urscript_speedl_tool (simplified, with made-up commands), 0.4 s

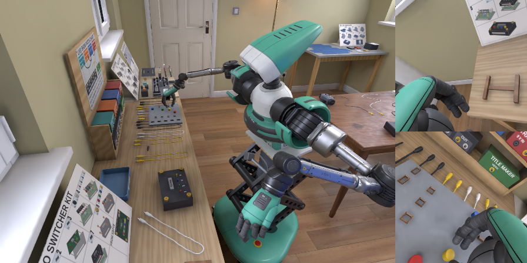R -192 755 1516, 0 100 0, -98 0 -18, 22, tips 15 28 125, 24 65 126, 6 65 126, -10 40 66, -21 39 59. L 148 600 421, -1 100 -1, 71 1 70, 25, tips 15 -27 125, 24 -67 126, 6 -67 126, -10 -41 66, -21 -39 60. Base. Camera 805, 0 54 84, 100 -1 0

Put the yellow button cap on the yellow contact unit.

right: speedl(in_tool([0.000, -0.001, 0.000, 0.00, 0.00, 0.00]), a=5)
right: rq_move(199)
right: set_thumb([0.000, 0.000, 0.000])
right: set_index([0.000, 0.000, 0.000])
right: set_middle([0.000, 0.000, 0.000])
right: set_ring([0.000, 0.000, 0.000])
right: set_little([0.000, 0.000, 0.000])
left: speedl(in_tool([0.000, 0.000, 0.000, 0.00, 0.00, 0.00]), a=5)
left: rq_move(189)
left: set_thumb([0.000, 0.000, 0.000])
left: set_index([0.000, 0.000, 0.000])
left: set_middle([0.000, 0.000, 0.000])
left: set_ring([0.000, 0.000, 0.000])
left: set_little([0.000, 0.000, 0.000])
set_base([0.000, 0.000, 0.000])
